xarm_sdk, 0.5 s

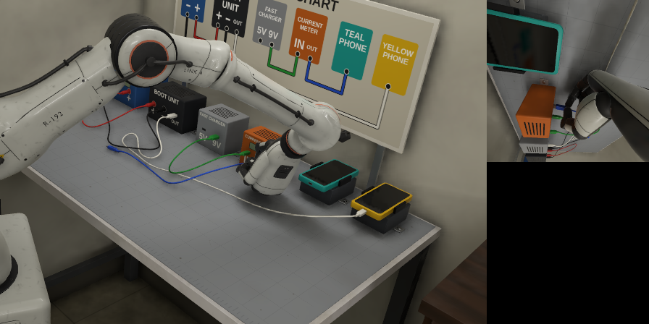R 719 214 55, 0 97 -23, -21 -23 -95, 0, tips 24 56 154, 27 77 157, 9 64 90, -15 61 80, -32 59 73. Base. Camera 60 -885 674, 45 78 -44, 89 -43 14
arm.set_servo_cartesian([718.7, 213.9, 55.1, -103.7, 11.9, -3.1])
arm.set_gripper_position(0)
arm.move_thumb(24.4, 56.3, 154.5)
arm.move_index(27.0, 77.4, 156.9)
arm.move_middle(9.1, 63.9, 89.8)
arm.move_ring(-14.8, 60.8, 79.9)
arm.move_little(-31.6, 59.0, 72.8)
base.move(0.0, 0.0, 0.0)

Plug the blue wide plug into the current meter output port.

arm.set_servo_cartesian([722.3, 216.3, 53.4, -104.8, 12.8, -3.3])
arm.set_gripper_position(3)
arm.move_thumb(28.0, 72.9, 145.6)
arm.move_index(29.6, 60.6, 146.5)
arm.move_middle(9.0, 63.8, 89.2)
arm.move_ring(-14.4, 61.3, 79.7)
arm.move_little(-30.5, 58.7, 72.7)
base.move(0.1, -0.1, 0.0)
